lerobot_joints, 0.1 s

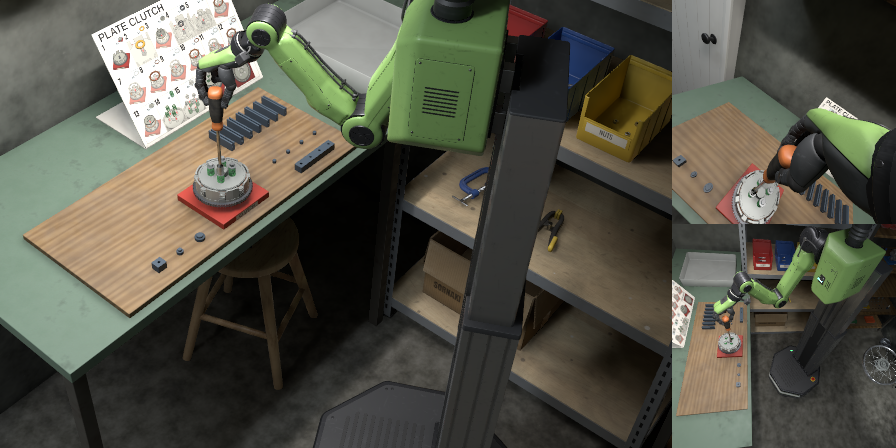R joints 18 5 122 -103 19, 519 -179 1163, 3 12 -99, 96 -28 0, 21, tips 10 28 123, 21 63 125, 2 65 125, -10 43 56. Torso joints 928. Base. Camera -7 1325 2317, 12 -72 -69, -98 -20 4
{"j1.pos": 17.9, "j2.pos": 4.5, "j3.pos": 121.9, "j4.pos": -102.5, "j5.pos": 18.9, "grip.pos": 22, "thumb_x.pos": 10.1, "thumb_y.pos": 27.8, "thumb_z.pos": 123.4, "index_x.pos": 20.7, "index_y.pos": 63.2, "index_z.pos": 125.1, "middle_x.pos": 1.9, "middle_y.pos": 65.3, "middle_z.pos": 124.6, "ring_x.pos": -10.0, "ring_y.pos": 42.9, "ring_z.pos": 56.2, "t1.pos": 927.6, "forward.pos": 0.0, "left.pos": 0.0, "turn_left.pos": 0.0}

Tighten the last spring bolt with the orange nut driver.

{"j1.pos": 18.4, "j2.pos": 4.2, "j3.pos": 121.7, "j4.pos": -103.2, "j5.pos": 16.5, "grip.pos": 7, "thumb_x.pos": 27.0, "thumb_y.pos": 70.9, "thumb_z.pos": 100.5, "index_x.pos": 20.1, "index_y.pos": 39.8, "index_z.pos": 114.6, "middle_x.pos": 4.8, "middle_y.pos": 43.8, "middle_z.pos": 114.6, "ring_x.pos": -9.9, "ring_y.pos": 42.1, "ring_z.pos": 56.7, "t1.pos": 927.6, "forward.pos": 0.0, "left.pos": 0.0, "turn_left.pos": 0.0}
